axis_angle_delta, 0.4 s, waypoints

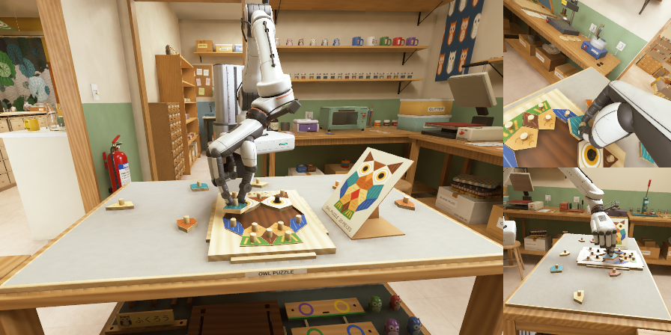R 621 -354 895, 15 -5 -99, -12 -99 3, 1, tips 22 49 176, 23 79 179, 9 63 92, -14 60 81, -31 59 74. Base. Camera 1107 -564 1119, -85 45 -27, 48 88 -1

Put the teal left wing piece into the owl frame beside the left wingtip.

position: 0.1 0.3 -0.9; rotation: -0.66 0.07 -0.74 2.7; gripper: 0.0; thumb: 0.0 0.7 -0.2; index: 0.1 -0.6 -0.2; middle: 0.0 0.0 0.0; ring: 0.0 0.0 0.1; little: 0.1 0.0 0.0
base: 0.0 0.0 0.0
